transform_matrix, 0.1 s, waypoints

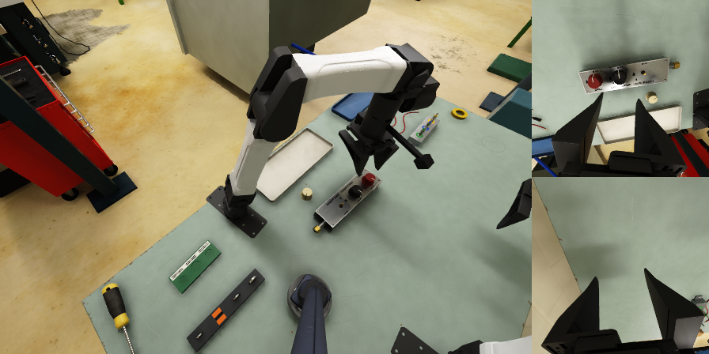R 394 -295 124, 5 6 -100, -2 100 6, 75. L 319 53 157, -5 -4 -100, -86 50 2, 54. Camera -106 45 632, 42 35 -84, 64 -77 0
right matrix: -0.999 -0.024 0.047 0.394 -0.021 0.998 0.063 -0.295 -0.048 0.062 -0.997 0.124; gripper: 0.075
left matrix: -0.500 -0.864 -0.052 0.319 -0.863 0.502 -0.045 0.053 0.065 0.022 -0.998 0.157; gripper: 0.054

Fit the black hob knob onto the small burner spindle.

done
